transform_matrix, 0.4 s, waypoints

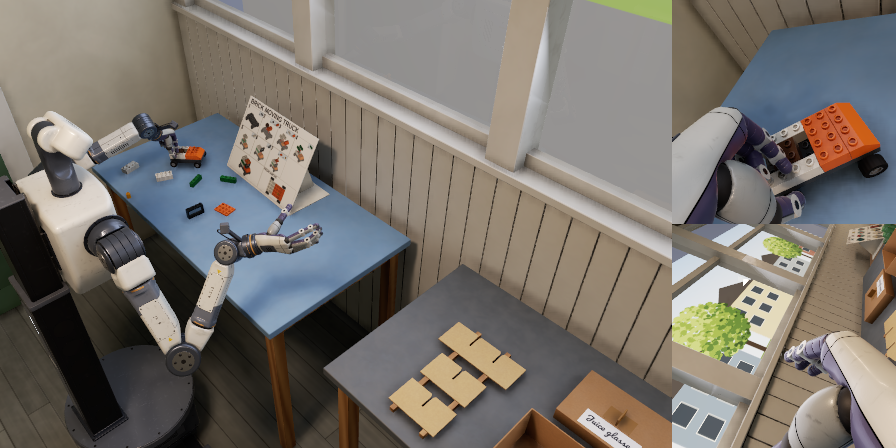R 478 -472 367, 93 -1 36, -2 -100 1, 96, tips 15 -12 123, 21 106 124, 4 106 125, -13 107 122, -28 104 102. L 591 475 68, 15 -13 -98, -71 -70 -2, 9, tips 15 -29 124, 16 -63 124, 6 -43 74, -10 -41 65, -21 -39 59. Base. Camera -289 -1476 1410, 51 57 -65, 74 -67 -2
right matrix: -0.365 -0.019 0.931 0.478 0.013 -1.000 -0.015 -0.472 0.931 0.007 0.365 0.367; gripper: 0.096; thumb: 0.015 -0.012 0.123; index: 0.021 0.106 0.124; middle: 0.004 0.106 0.125; ring: -0.013 0.107 0.122; little: -0.028 0.104 0.102
left matrix: 0.688 -0.711 0.148 0.591 -0.700 -0.703 -0.126 0.475 0.193 -0.017 -0.981 0.068; gripper: 0.009; thumb: 0.015 -0.029 0.124; index: 0.016 -0.063 0.124; middle: 0.006 -0.043 0.074; ring: -0.010 -0.041 0.065; little: -0.021 -0.039 0.059
base: 0.000 0.000 0.000

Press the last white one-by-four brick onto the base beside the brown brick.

right matrix: -0.362 -0.019 0.932 0.480 0.015 -1.000 -0.014 -0.470 0.932 0.009 0.362 0.366
left matrix: 0.692 -0.712 0.119 0.590 -0.699 -0.702 -0.136 0.473 0.180 0.011 -0.984 0.074; gripper: 0.011; thumb: 0.015 -0.030 0.124; index: 0.015 -0.067 0.126; middle: 0.006 -0.044 0.073; ring: -0.010 -0.041 0.066
